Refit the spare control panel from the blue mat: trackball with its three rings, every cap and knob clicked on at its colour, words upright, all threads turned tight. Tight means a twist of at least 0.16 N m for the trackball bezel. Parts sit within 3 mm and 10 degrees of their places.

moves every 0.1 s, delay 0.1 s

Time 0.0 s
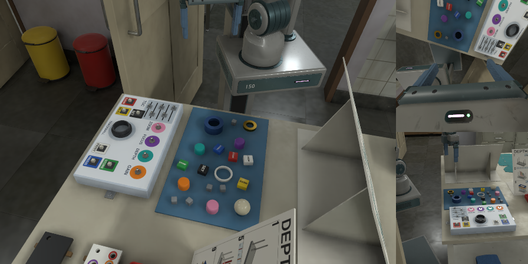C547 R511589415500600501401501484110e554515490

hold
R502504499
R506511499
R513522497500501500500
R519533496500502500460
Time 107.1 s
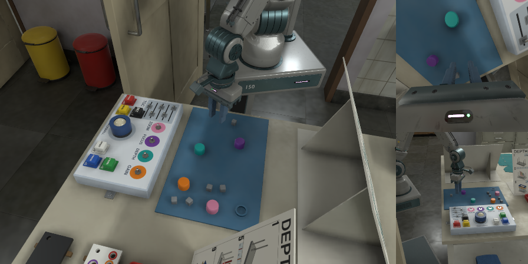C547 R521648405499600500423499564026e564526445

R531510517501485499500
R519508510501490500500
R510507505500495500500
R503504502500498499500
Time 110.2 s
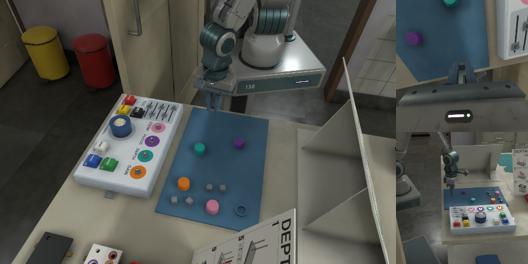C547 R513648415501600501408500539014e559523451

R449490510500492500500
R450493509500492501500
R457498508500493501500
R467502506500495500500
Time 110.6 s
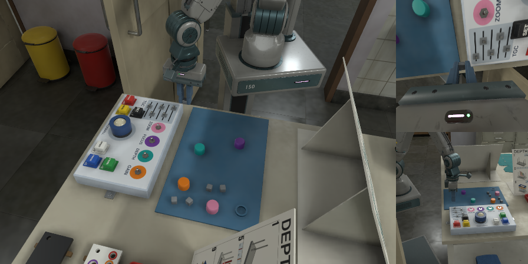C547 R493645419501600500404500528014e550525449

R480504504500497500500
R490505502500498501500
hold
hold
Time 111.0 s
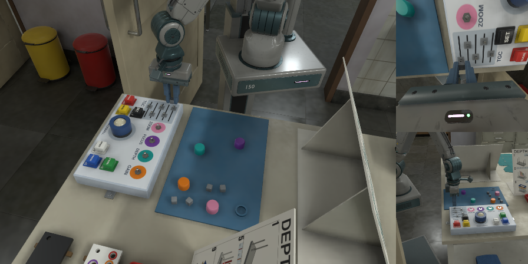C547 R485646420500600501403500524014e544528447

R500500500
hold
hold
R501503500
R502506499500500499500
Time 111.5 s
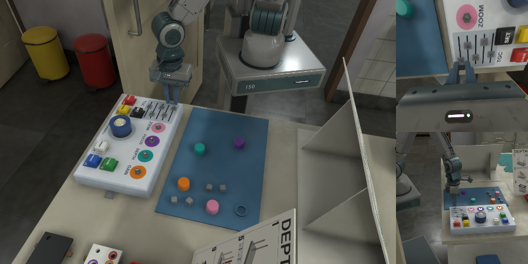C547 R485646420500600501403500524014e544528446

R502508499
R500508499
R500508501
R500508500
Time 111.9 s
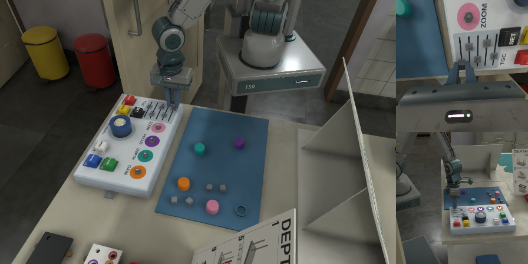C547 R486650420501600501403501524014e542529445

R500507500
R500506500
R500506500
hold
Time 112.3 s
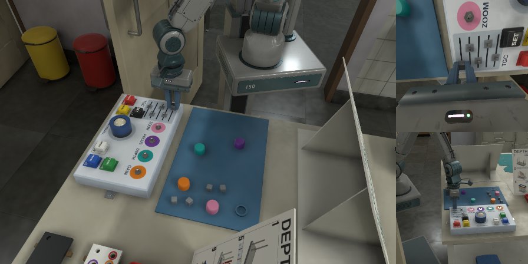C547 R486651420501600500403501524014e542530444

hold
R500502500
R500499500e503501498
hold
hold
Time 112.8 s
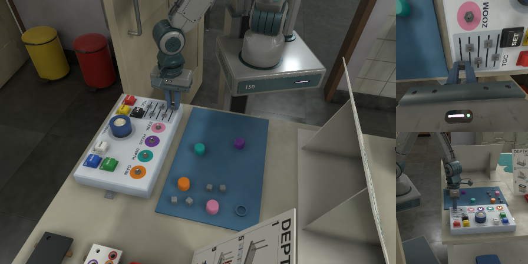C547 R486651420501600500403501524014e542530444

hold
R500499501500500500510
hold
hold
hold
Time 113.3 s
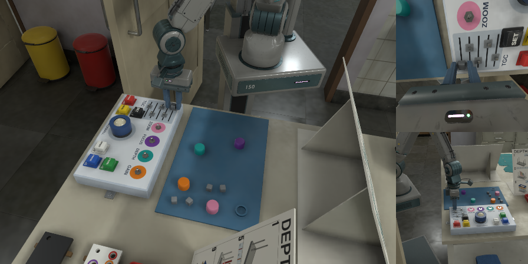C547 R486651420501600500403501524024e542530444

R500496499
R500489499
R504482490
R510479476500501500500
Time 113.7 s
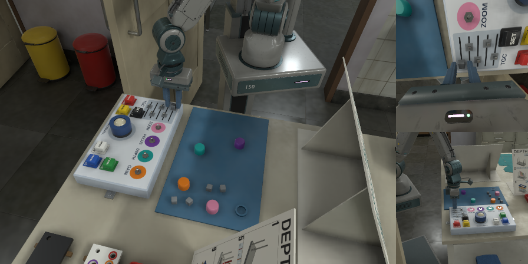C547 R486649420501600501403501524024e543529444

R515482462
R518489453500502500500
R520496449
R521500448500502500500
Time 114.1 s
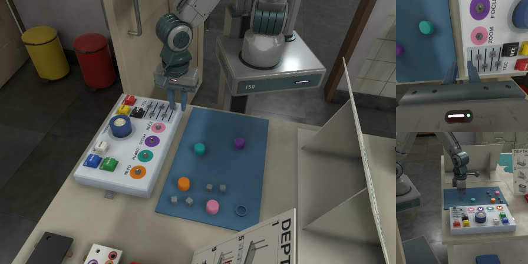C547 R491642406501600501403500525024e549529443

R521503448500502500500
R521505448500502499500
R520507448e510520471
R520509449499502500500
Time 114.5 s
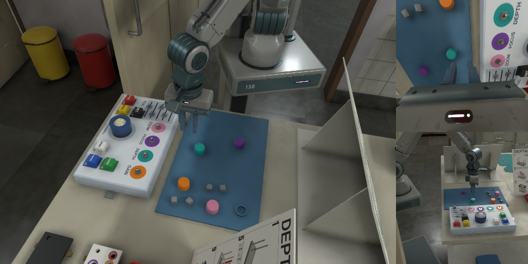C547 R499643385501600501404500528024e553534433

R521511449499502500500
R520512449499502500500
R518513454
R515514463500501500500
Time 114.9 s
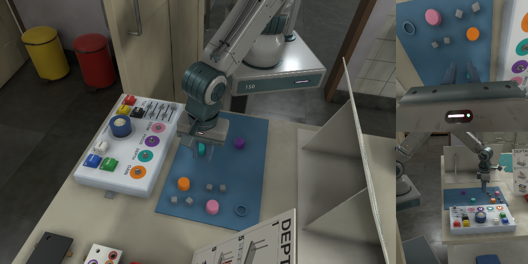C547 R507647364501600501405501531024e556544421

R510512476500501500500
R505509487
R502505495
R500502498
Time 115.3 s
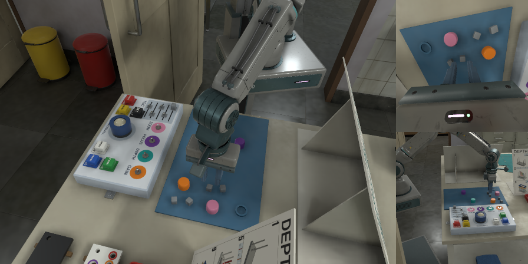C547 R512652353501600501405500532024e557552414

hold
hold
hold
R498507500500503500500
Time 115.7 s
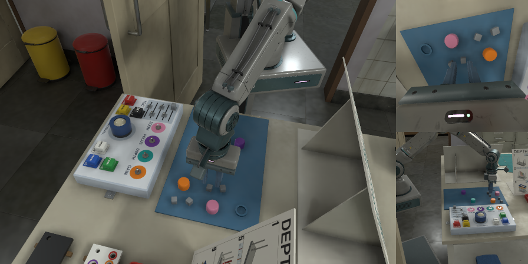C547 R512652352501600501405500532024e557552414

R497514501500505501500
R497518501500504501500
R499515500
R500510500
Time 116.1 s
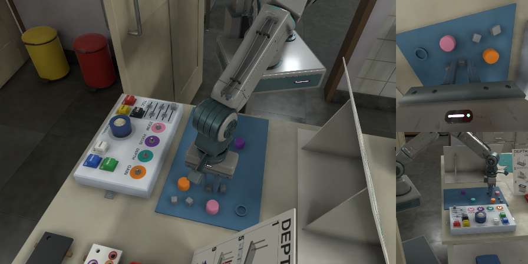C547 R511658352500600501407500536024e557554412

R500507500
hold
hold
hold
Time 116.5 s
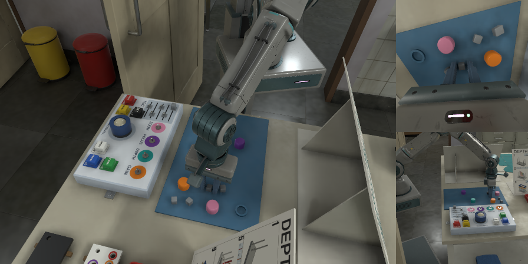C547 R511660352500600501407500536024e557556411

R500500500500500500477
hold
R500500500
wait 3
R499494503
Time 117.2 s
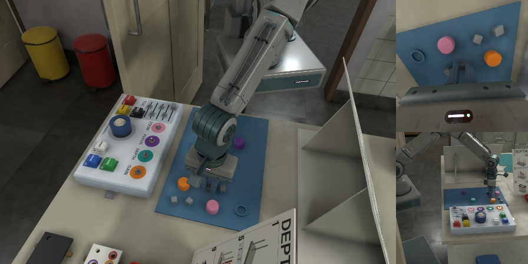C547 R511660352500600501407500536013e557556411

R496488508
R490483518
R483482529500499500500
R479482537500498500500e494478520
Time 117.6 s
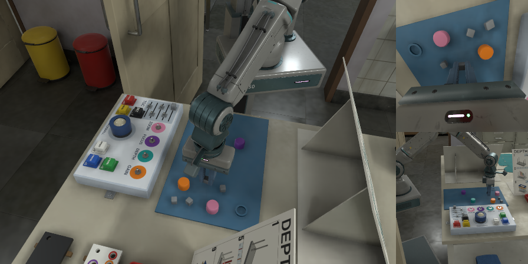C547 R508655357500600501407500536013e556552414

R477484542500497500500e493478521
R476487543501497500500
R475488544501497500500
R475490544
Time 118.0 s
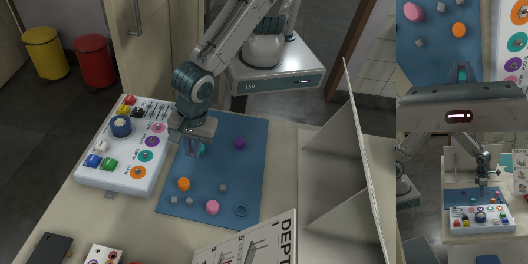C547 R499649374500600501405500532013e553543423

R476491544500497500500
R476492544500497500500
R475494545501497500500
R475495545501497500500
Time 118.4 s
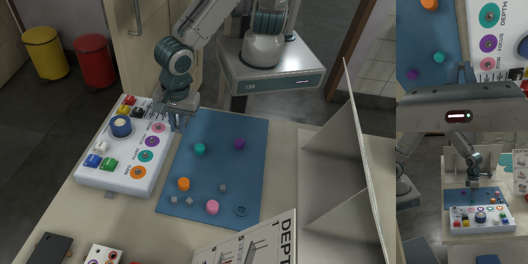C547 R489645392500600500404500529013e548536432

R476497543
R479500537500498500500
R484503529500498500500
R491505518
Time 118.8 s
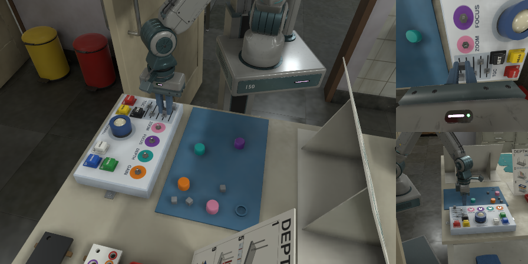C547 R480645409501600500403500525013e542532439

R495505509
R498503503
hold
hold
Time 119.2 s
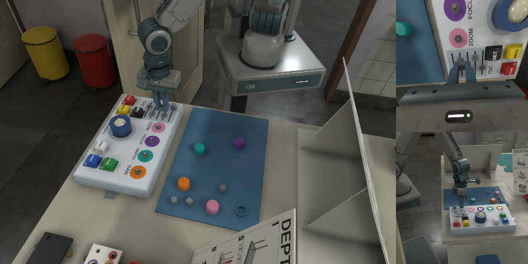C547 R478647412501600501403500525013e539532441

hold
R502503499500499500500
R503506499e502502495
R503508500
R501508500
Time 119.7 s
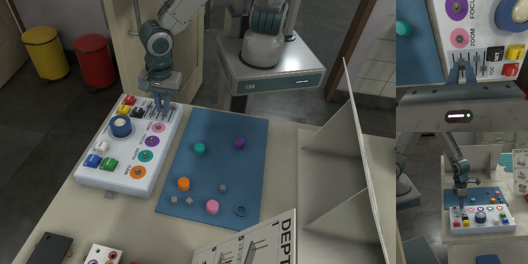C547 R479648412501600501403500524013e540533440

R500508500
R500507500
R500507500
R500507500
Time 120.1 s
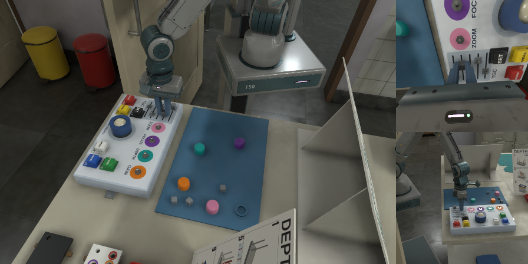C547 R479651412501600501403500524013e539534438

hold
hold
R500502500
R500499500
hold
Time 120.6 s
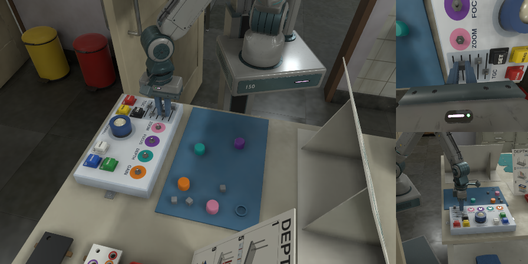C547 R479651412501600501403500524013e539534438

R500498500
hold
hold
R500500500
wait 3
R500500500500500500510
hold
hold
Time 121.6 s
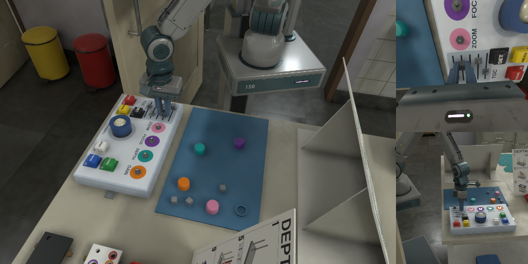C547 R479651412501600501403500524023e539534438

hold
R500497500
R500490500
R501483494500499500500
R504479480500497500500
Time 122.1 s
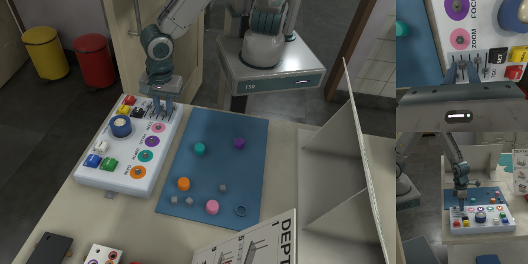C547 R479650412501600501403501524023e539533439

R506480465500496500503
R508486454500494500500
R508494449500493500500
R509500446500492500500
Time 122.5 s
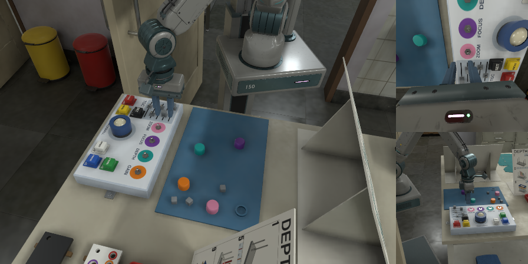C547 R481642400500600501402500518026e543534437

R509503446500492500500
R509505447499492500500
R508506448499492500500
R509508447499492499500e499528473
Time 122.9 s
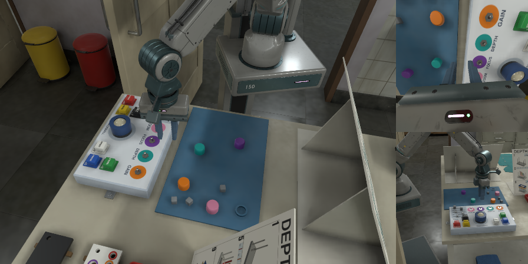C547 R484643378500600501400500507026e542541427

R509510447500492500500
R509512448500492500500
R508513452499493500500
R505514462499494500500
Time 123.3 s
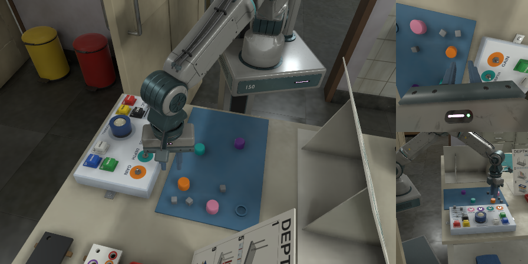C547 R488646356501600502400501496026e542554416

R504512472499495500500
R502509484
R501506493499499500500
hold
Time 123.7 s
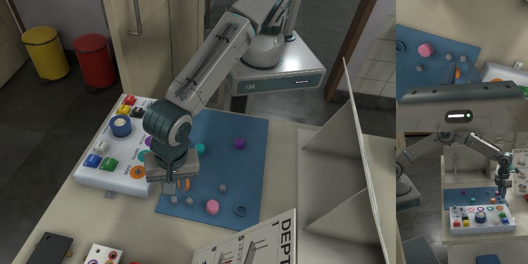C547 R489651344501600501401501489026e539564410

hold
R500500500
hold
R499503500500501500500
R498509500501505501500
